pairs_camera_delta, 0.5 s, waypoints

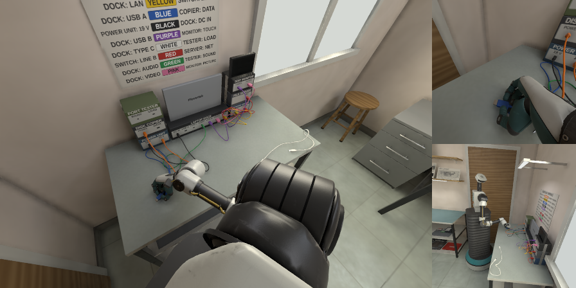R -240 226 724, -34 88 34, -80 -46 39, 4, tips 17 33 106, 19 60 108, 7 43 69, -10 40 61, -21 40 55. Base. Head -56 48. Camera 1496, 1 -66 -75

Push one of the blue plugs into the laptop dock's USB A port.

position x=+1 y=-6 z=-6 rotation rx=-0.1 ry=+0.9 rz=-0.1 grip=-4 thumb thumb_x=+3 thumb_y=+16 thumb_z=-9 index index_x=+3 index_y=-16 index_z=-9 middle middle_x=+0 middle_y=+0 middle_z=-6 ring ring_x=+0 ring_y=+1 ring_z=-5 little little_x=+0 little_y=+1 little_z=-4
